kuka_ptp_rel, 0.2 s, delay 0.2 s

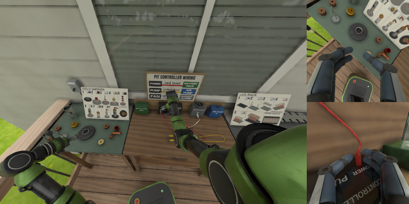R joints 12 31 69 -12 -103 -83, 652 -292 52, 15 45 -88, 32 82 48, 25, tips 0 -21 145, 12 20 147, -12 20 147. L joints 36 4 132 58 -105 92, 498 369 231, 57 8 -82, 30 -95 12, 23, tips 0 20 145, 12 -20 147, -12 -20 147. Torso joints 677. Base. Head -17 46. Camera 111 -24 824, 66 -21 -72, -30 -95 0

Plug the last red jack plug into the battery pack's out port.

R: PTP_REL {A1 0.99, A2 -2.50, A3 5.71, A4 1.18, A5 -2.21, A6 1.76}
R: GRIP(15.2)
R: SET_thumb({thumb_x 0.0, thumb_y 2.7, thumb_z -1.0})
R: SET_index({index_x 0.0, index_y -1.9, index_z -0.5})
R: SET_middle({middle_x 0.0, middle_y -1.5, middle_z -0.5})
